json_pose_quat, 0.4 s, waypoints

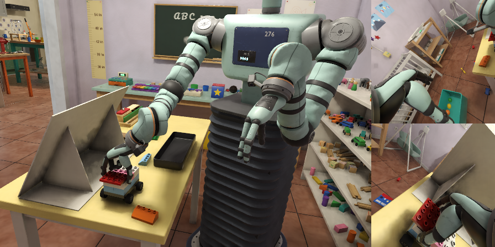R 571 -164 72, 5 2 -100, 38 -93 0, 43, tips 12 3 104, 13 79 106, 5 38 53. L 471 173 243, 0 0 -100, -100 0 0, 81, tips 13 10 103, 18 -89 104, 3 -90 105. Base. Camera 938 341 457, -75 -57 -33, -61 79 5
{"right": {"position": [0.571, -0.164, 0.072], "rotation": [0.007, -0.981, -0.193, -0.029], "gripper": 0.043, "thumb": [0.012, 0.003, 0.104], "index": [0.013, 0.079, 0.106], "middle": [0.005, 0.038, 0.053]}, "left": {"position": [0.471, 0.173, 0.243], "rotation": [0.001, 0.707, -0.707, -0.001], "gripper": 0.081, "thumb": [0.013, 0.010, 0.103], "index": [0.018, -0.089, 0.104], "middle": [0.003, -0.090, 0.105]}, "base": [0.000, 0.000, 0.000]}

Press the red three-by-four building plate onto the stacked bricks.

{"right": {"position": [0.571, -0.164, 0.078], "gripper": 0.058, "thumb": [0.012, -0.009, 0.104], "index": [0.013, 0.088, 0.105], "middle": [0.005, 0.037, 0.061]}}
